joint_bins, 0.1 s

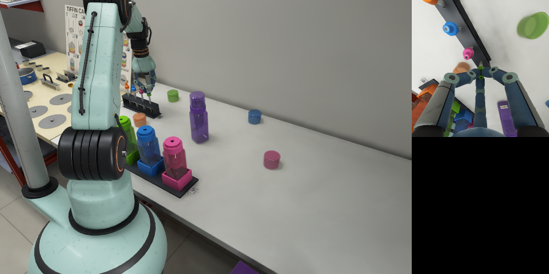R joints -37 37 79 -5 59 100, 459 349 121, 0 0 -100, 49 -87 0, 5, tips 0 -9 146, 10 6 146, -9 5 146. Torso joints 276. Base. Camera -281 -507 671, 64 49 -59, 58 -81 -5

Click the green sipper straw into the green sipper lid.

128 125 126 128 133 128 0 128 128 128 128 128 128 128 128 128 128 128 128 128
